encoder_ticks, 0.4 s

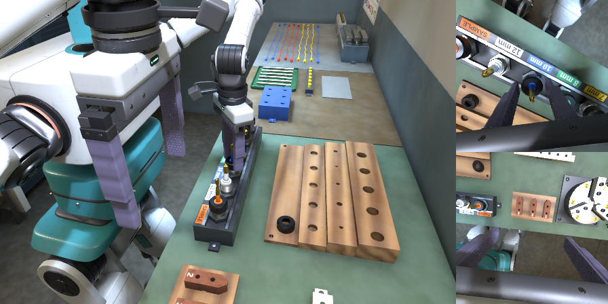R joints 140 57 -95 113 -48 112 -117, 307 -256 327, 0 0 -100, 0 -100 0, 128. L joints 119 33 -110 128 -73 73 127, 317 105 101, 0 0 -100, -61 79 0, 50. Torso joints 343. Base. Camera 479 -535 581, -22 79 -57, 97 25 -2
3646,2700,966,3330,1497,3328,714,128,3398,2423,798,3509,1219,2877,3488,50,343,0,0,2048

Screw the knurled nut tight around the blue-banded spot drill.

3646,2700,966,3329,1496,3328,714,128,3421,2415,774,3509,1229,2856,3815,33,343,0,0,2048
